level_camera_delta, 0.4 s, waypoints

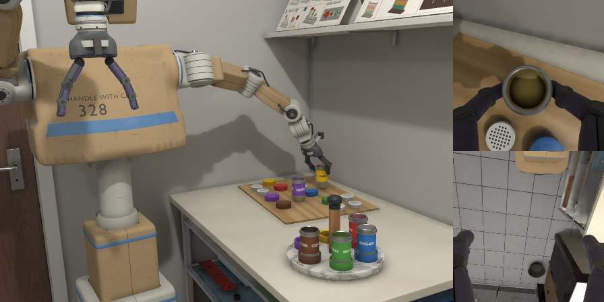R -264 99 962, 0 100 0, 88 0 48, 126, tips 0 -74 146, 0 74 147. L 360 486 1841, 42 83 37, 66 0 -76, 42, tips 0 29 146, 0 -30 147. Base. Camera 568, -1 21 98, 100 4 0

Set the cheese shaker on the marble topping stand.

R499500500500500500500 L490459442499518499485t500486496i500520494 B500500500
